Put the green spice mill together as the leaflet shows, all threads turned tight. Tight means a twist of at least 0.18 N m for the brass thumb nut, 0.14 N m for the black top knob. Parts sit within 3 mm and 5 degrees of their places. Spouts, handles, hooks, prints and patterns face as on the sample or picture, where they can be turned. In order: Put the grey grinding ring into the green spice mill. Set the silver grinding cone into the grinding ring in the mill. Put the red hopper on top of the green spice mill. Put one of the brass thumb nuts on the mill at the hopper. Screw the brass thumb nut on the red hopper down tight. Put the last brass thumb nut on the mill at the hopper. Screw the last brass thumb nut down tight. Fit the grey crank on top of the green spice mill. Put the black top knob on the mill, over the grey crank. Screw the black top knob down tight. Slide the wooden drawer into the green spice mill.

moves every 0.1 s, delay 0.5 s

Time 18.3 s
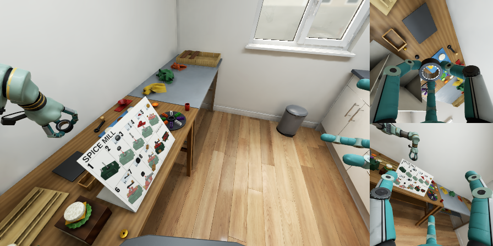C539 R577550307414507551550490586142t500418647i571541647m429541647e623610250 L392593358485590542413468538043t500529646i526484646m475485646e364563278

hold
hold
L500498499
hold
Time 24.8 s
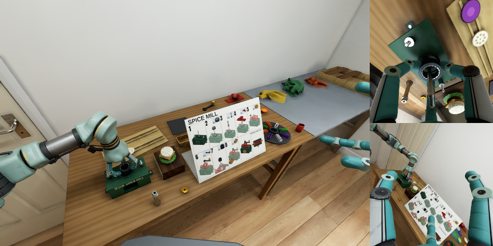C539 R577551306414507551550490586142t500418647i571541647m429541647e622611249 L436640347504600507455495589043t500528646i526484646m475485646e381584295

L500505499
L500504499
L500503499
L499501499
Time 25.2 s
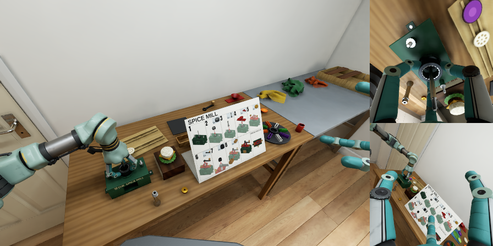C539 R577551306414507551550490586142t500418647i571541647m429541647e622611249 L435641347504600507455495589043t500528646i526484646m475485646e381585294

L499500499
hold
hold
L500500499499500500500t500493498i490505497m510505497
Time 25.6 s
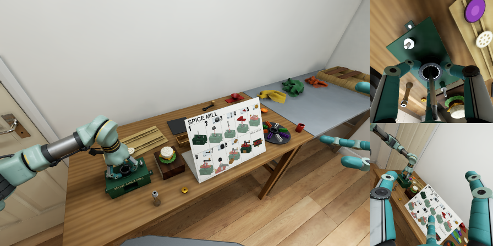C539 R577551306414507551550490586142t500418647i571541647m429541647e622611249 L436643347504600507455496589043t500528646i526484646m475485646e381586294

L500500499498500501500t500499500i500500501m501500500
L500500499497500502500t500502500i501499500m499499500
L500500498496500502500t500503500i503499500m498499500
L500500498496500502500t500503499i504498500m498498499
L500499498496500502500t500507500i507496501m495497500
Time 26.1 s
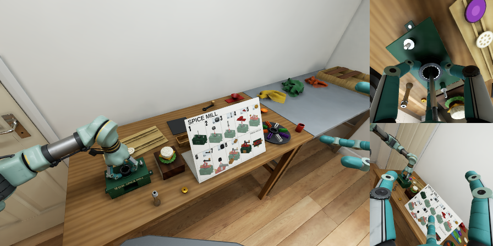C539 R577552306414507551550490586142t500418647i571541647m429541647e622611249 L435643347504600507455496589043t500528646i526484645m475485646e381586295

Li505498501
hold
hold
Lm499500500
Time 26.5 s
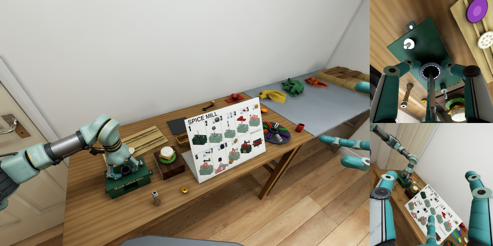C539 R577552306414507551550490586142t500418647i571541647m429541647e622611249 L435643347502600503455498589048t500532646i527483645m472483646e383585296

hold
L500496500t500496500i497502500m503502500
L500483499i496503500m504503500
L500465499t500500501i499501500m501501500
